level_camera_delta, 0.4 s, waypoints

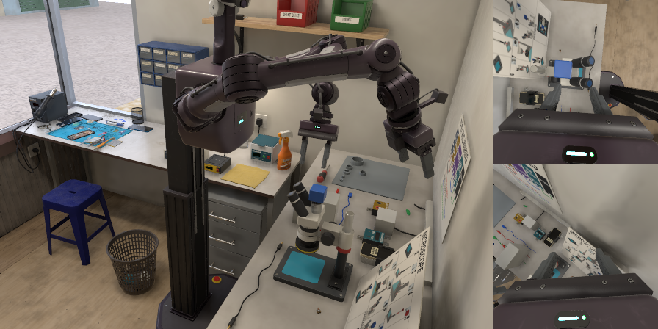R 414 407 811, 44 88 14, 31 0 -95, 76. L 217 524 1037, -12 94 -33, -91 2 40, 56. Base. Camera 904, 1 46 89, 100 -3 0

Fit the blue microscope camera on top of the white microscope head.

R500500500 L492486519501500500500 B500500500
